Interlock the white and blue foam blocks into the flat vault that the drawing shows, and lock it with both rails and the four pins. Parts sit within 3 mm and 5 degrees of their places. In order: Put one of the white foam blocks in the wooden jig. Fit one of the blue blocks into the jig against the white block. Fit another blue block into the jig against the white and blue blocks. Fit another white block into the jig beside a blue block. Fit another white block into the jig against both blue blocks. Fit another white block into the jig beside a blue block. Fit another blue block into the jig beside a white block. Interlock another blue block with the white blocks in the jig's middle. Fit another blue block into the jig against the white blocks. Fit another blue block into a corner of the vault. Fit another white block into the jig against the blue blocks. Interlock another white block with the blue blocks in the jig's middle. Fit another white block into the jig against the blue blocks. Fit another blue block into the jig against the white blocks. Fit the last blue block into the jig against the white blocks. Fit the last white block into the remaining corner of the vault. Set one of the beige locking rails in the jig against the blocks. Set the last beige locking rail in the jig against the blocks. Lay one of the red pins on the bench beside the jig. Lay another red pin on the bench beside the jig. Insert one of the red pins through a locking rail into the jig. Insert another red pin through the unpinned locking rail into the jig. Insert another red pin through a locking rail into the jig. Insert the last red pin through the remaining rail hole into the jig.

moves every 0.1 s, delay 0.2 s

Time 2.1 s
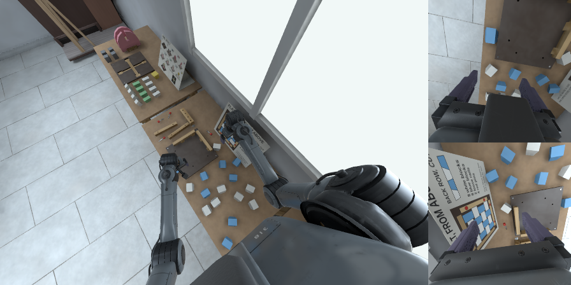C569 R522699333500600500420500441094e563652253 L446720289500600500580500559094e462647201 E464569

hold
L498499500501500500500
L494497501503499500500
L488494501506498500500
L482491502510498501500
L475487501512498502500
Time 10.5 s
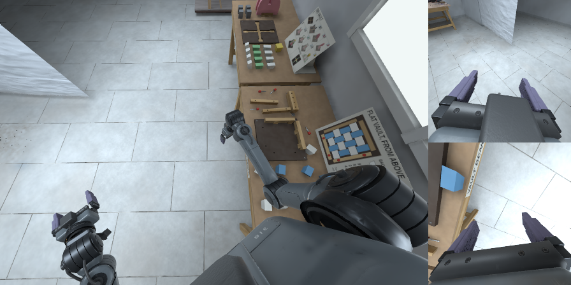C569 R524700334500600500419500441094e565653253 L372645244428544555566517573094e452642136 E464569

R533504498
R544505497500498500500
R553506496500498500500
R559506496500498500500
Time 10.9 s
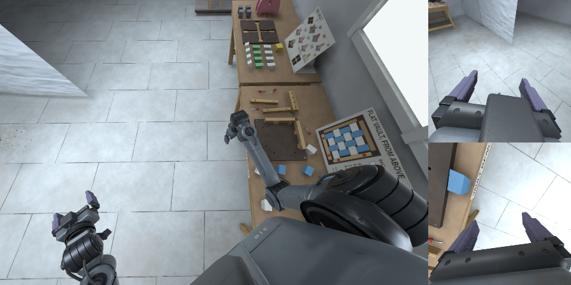C569 R532701333500600500420500440094e567653250 L372645244428544555566517573094e452642136 E464569

R562506496500498499500
R562507496500498499500
R562507496500498499500
R562506495500497500500
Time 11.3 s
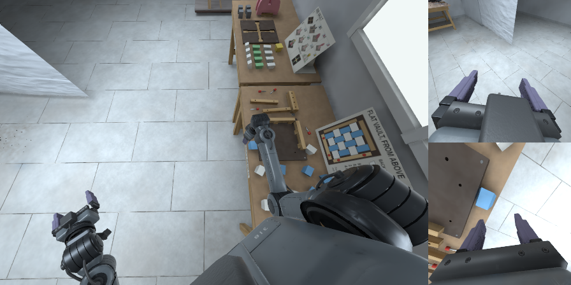C569 R554703332499600500422499438063e568653242 L372645244429544555566517573094e452642136 E464569

R562506496
R561507496500498499500
R562506497500497499500
R563506497
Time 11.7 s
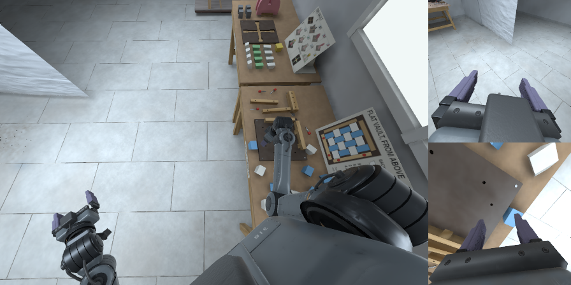C569 R585706329499600500424499435063e565653241 L372645244428544555566517573094e452642136 E464569

R562506496500498499500
R562506496500497499500
R562506496
R563506497500498499500
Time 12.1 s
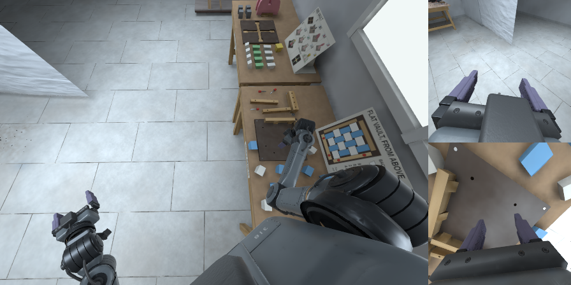C569 R612709328500600500427499432063e568653249 L372645244429544555566517573094e452642136 E464569

R562506496500498499500
R561506496501498500500
R555507496501498500500
R547507497500498499500
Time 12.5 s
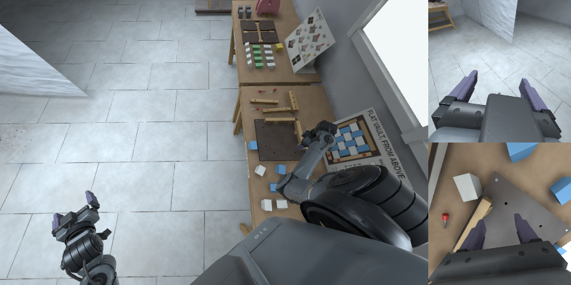C569 R640712326500600499429499429063e580651259 L372645244429544555566517573094e452642136 E464569

R532509498 L500500500
R518510498
R507508499
R503504500
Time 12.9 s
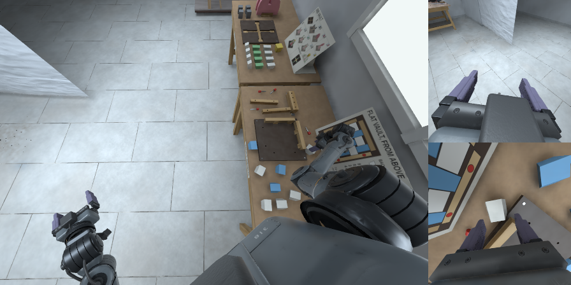C569 R659715325500600500431500427063e594647265 L372645244429544555566517573094e452642136 E464569

hold
hold
hold
R500505500
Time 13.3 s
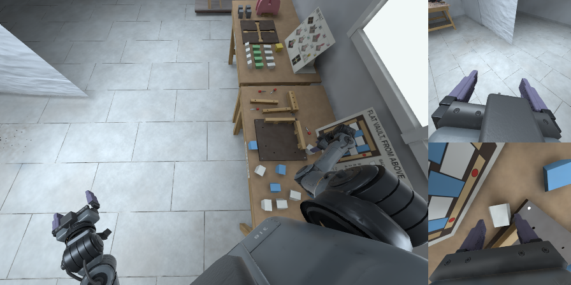C569 R662718324500600500431500427063e597646265 L372645244428544555566517573094e452642136 E464569

R500510500
R500515500
R500519500
R500516500
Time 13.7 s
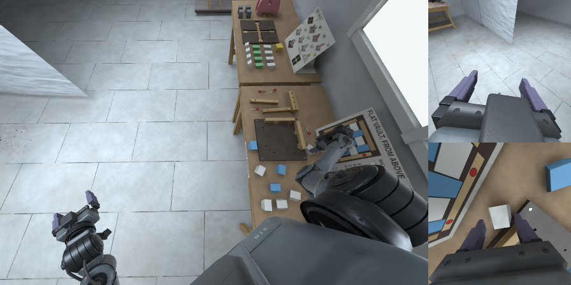C569 R662721324500600500431500427063e597645265 L372645244428544555566517573094e452642136 E464569

R500510500500500500460
R500506500500500500460
R500503500500500500460
R500501500500500500460
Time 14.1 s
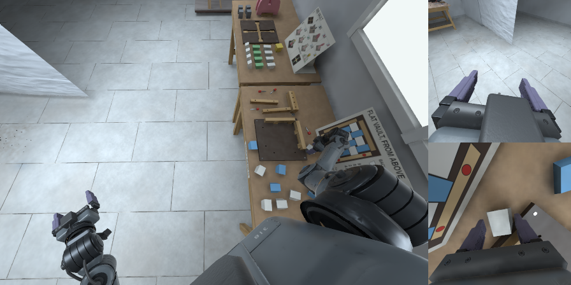C569 R662727324500600500431500428063e600644266 L372645244428544555566517573094e452642136 E464569

R500500500500500500460
R500500500500500500490
R500500500500500500490
R500500500500500500490
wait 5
R500493501
R500484501501499500500
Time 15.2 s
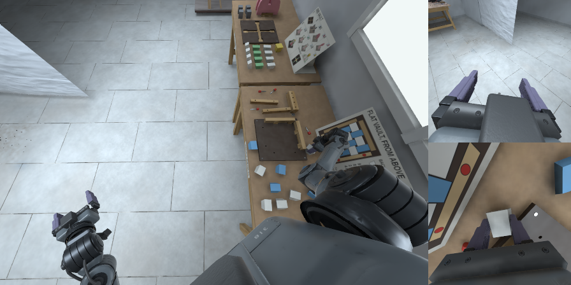C569 R662728324500600500431500428045e600644266 L372645244428544555566517573094e452642136 E464569

R500473501
R498467502500501500500
R493469509500505500500
R487477517499510500500
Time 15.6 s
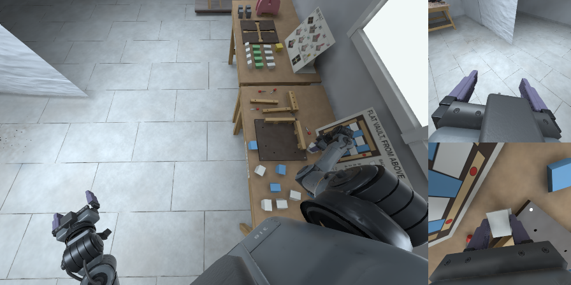C569 R662719325500600501432501427045e598645265 L372645244428544555566517573094e452642136 E464569

R479488529499516500500
R473496538500521500500
R468499544500524501500
R466500546500525500500 L500500500
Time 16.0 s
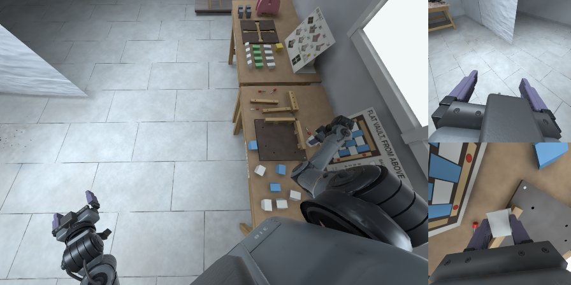C569 R657710332501600500422500438045e594646268 L372645244428544555566517573094e452642136 E464569

R466499547501525500500
R467500544501524500500
R472500538500520500500
R478500530500516500500
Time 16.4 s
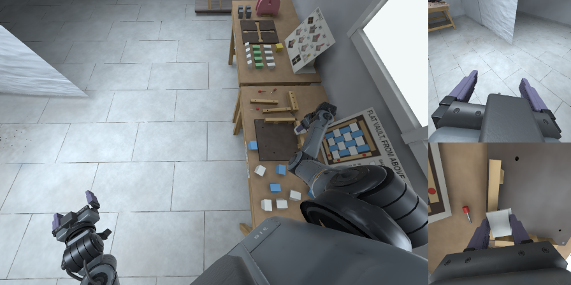C569 R640710354500600500403500476045e591644278 L372645244428544555566517573094e452642136 E464569

R487504519501510500500
R493508509500505500500
R497506503500502500500
R499502502
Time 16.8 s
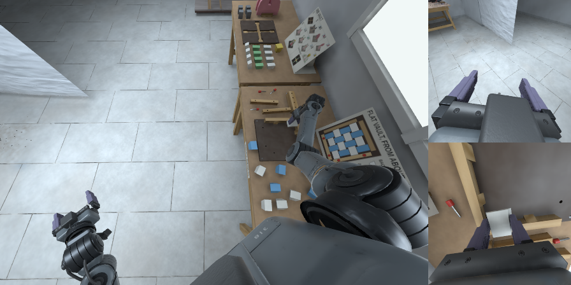C569 R632712366500600500400500497045e589640287 L372645244428544555566517573094e452642136 E464569

hold
hold
hold
hold
hold
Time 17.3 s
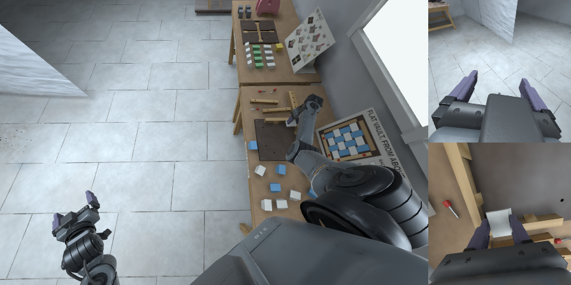C569 R632713366500600500400500498045e589639289 L372645244428544555566517573094e452642136 E464569

hold
R501500500
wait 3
R499506500500501500500
R500513500
R500519500
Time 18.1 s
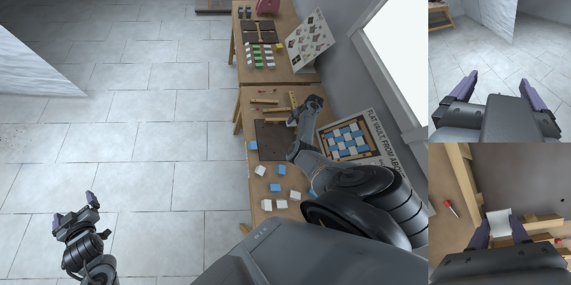C569 R632713366500600500400500498045e589639289 L372645244428544555566517573094e452642136 E464569

R500521501500501501500
R500516502
R500509503500500500514
R500505501500500499510
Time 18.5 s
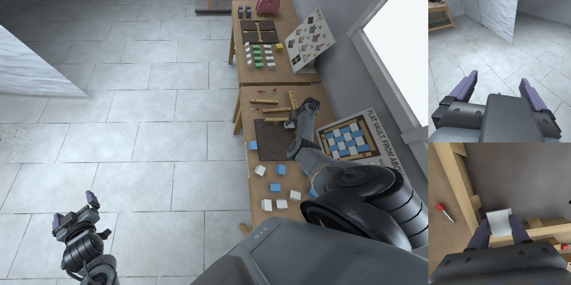C569 R632719366500600500400500499045e590637292 L372645244428544555566517573094e452642136 E464569

hold
hold
hold
hold
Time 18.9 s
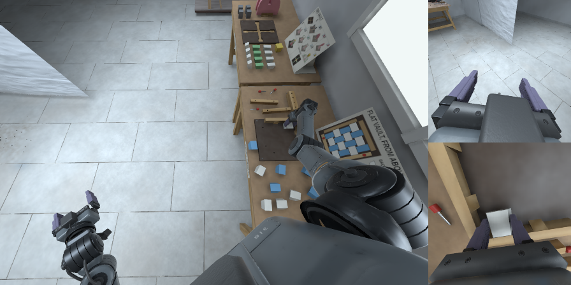C569 R632723367500600500400500499046e591635293 L372645244428544555566517573094e452642136 E464569

R500500500500500499500
R501497500500500491500
R501494501500500483500
R499495500500500483500
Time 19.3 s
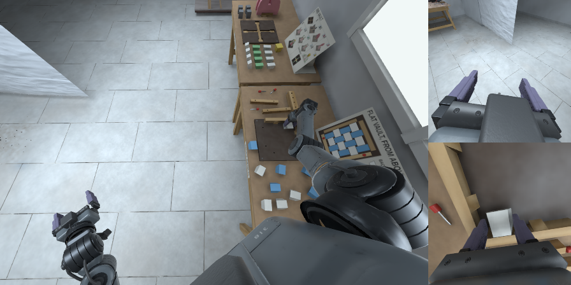C569 R632723367501600500400501499055e591635293 L372645244428544555566517573094e452642136 E464569

R502496500500500487500e498505492
R510497500500500493500
R515499501
R514500500500500499500
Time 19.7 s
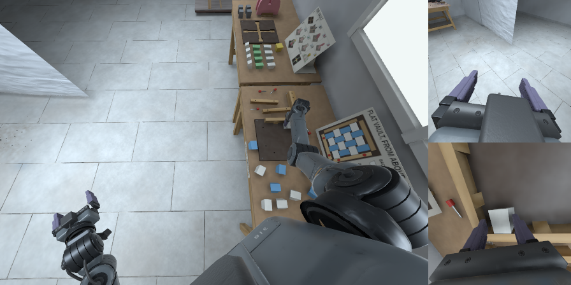C569 R632721367521598500402521499055e589640287 L372645244428544555566517573094e452642136 E464569

R507499500
R501492499
R500486497500501500508
R504487489501505501500
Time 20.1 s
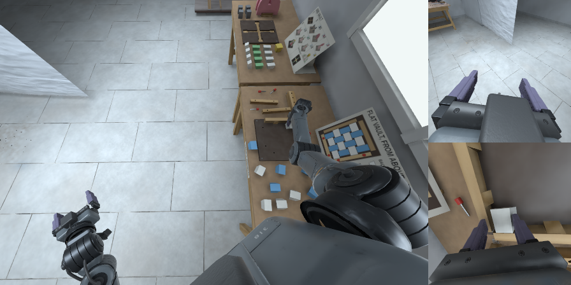C569 R637720367526597500403526499055e591638288 L372645244428544555566517573094e452642136 E464569

R509492478501509502500
R514497464502515503500
R518499453502519503500
R521501446502522504500
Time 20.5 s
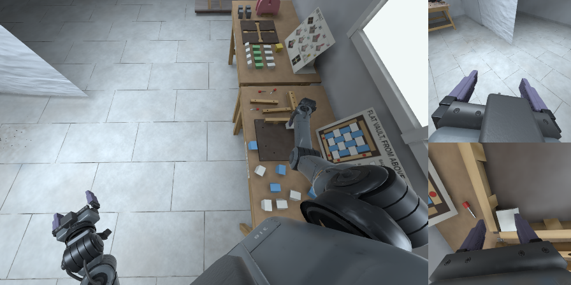C569 R639715362524597499403524506063e591642282 L372645244428544555566517573094e452642136 E464569

R523501443503523504500
R523500442503524504500
R522500442502524504500
R523500443502524504500
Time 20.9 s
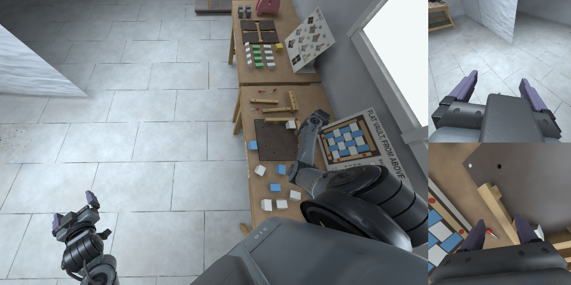C569 R648715340518598497409518538063e589647268 L372645244428544555566517573094e452642136 E464569

R523500444503524504500
R523500443503524504500
R522500443502524504500
R522500443502524504500
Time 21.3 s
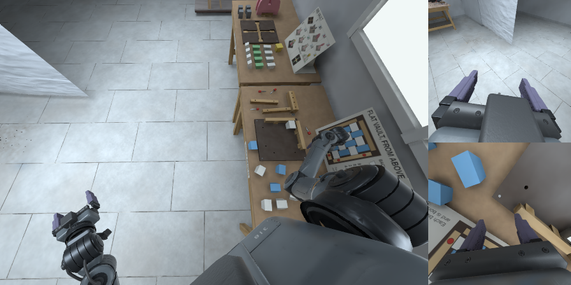C569 R658714314510599497428510569063e586650259 L372645244428544555566517573094e452642136 E464569

R523500444502523504500
R520503450502520504500
R517505458502516503500
R511509472501510501500
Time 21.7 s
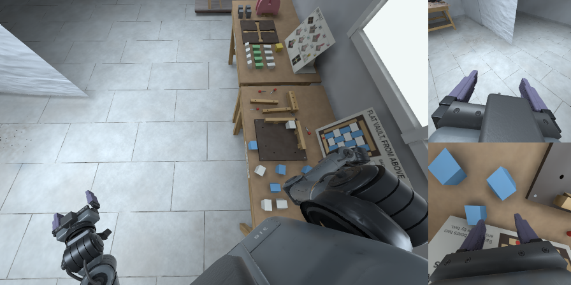C569 R668715289503600498457503590063e586651256 L372645244429544555566517573094e452642136 E464569

R506511485500504500500
R502508494499501500500
R502503498
hold
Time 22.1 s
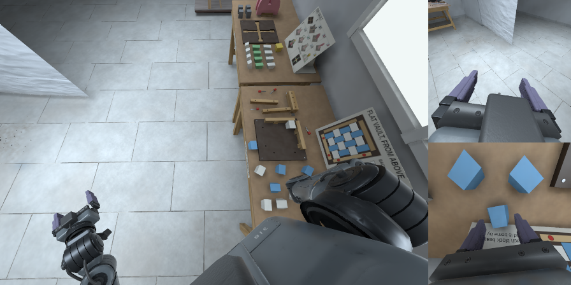C569 R673718275500600501473499596063e588650257 L372645244428544555566517573094e452642136 E464569

R500500500500500500500
hold
hold
R500509501
R501518501
